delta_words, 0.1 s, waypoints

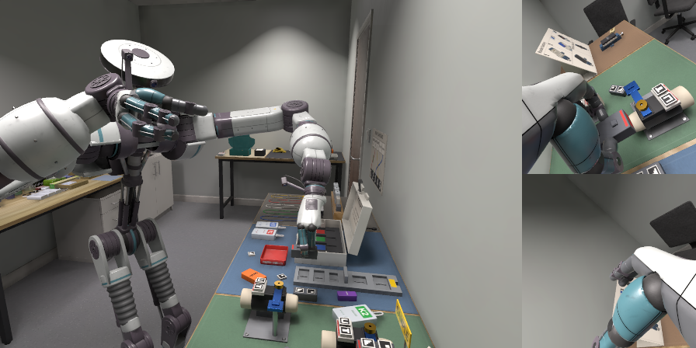R -136 32 604, 97 18 -16, -18 13 -98, 119, tips 21 -14 152, 30 130 154, 6 130 155. L 135 442 900, 0 100 0, 14 0 99, 17, tips 25 -32 133, 26 -83 135, 9 -55 79. Base. Camera 626, 0 22 97, 100 0 0

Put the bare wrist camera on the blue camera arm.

R up 1 tipaway 0t500500500i500500500m500500500 L left 15 down 6 near 30 tipnear 1 close 14t501493498i501508496m500500500 B500500500
